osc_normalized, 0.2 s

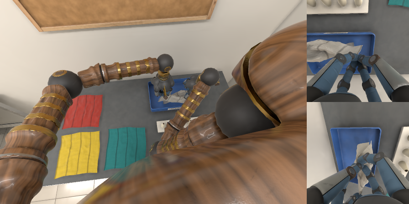R 377 -456 998, 29 -11 -95, -36 91 -22, 0, tips 0 11 173, 14 -1 172, 0 30 176, -14 1 171. L 449 -278 999, 0 0 -100, -39 92 0, 0, tips 0 9 179, 11 1 179, 1 -10 181, -8 -1 183. Base. Head -28 64. Camera 90 -31 1761, 38 -20 -90, -46 -89 0

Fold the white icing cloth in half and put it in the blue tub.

[0.000, -0.001, -0.029, 0.008, 0.014, 0.000, 1.00, 0.000, 0.000, 0.000, 0.000, 0.000, 0.000, 0.000, 0.000, 0.000, 0.000, 0.000, 0.000, -0.002, -0.001, -0.027, 0.000, 0.000, 0.000, 1.00, 0.000, 0.000, 0.000, 0.000, 0.000, 0.000, 0.000, 0.000, 0.000, 0.000, 0.000, 0.000, 0.000, 0.000, 0.000, 0.000, 0.000]
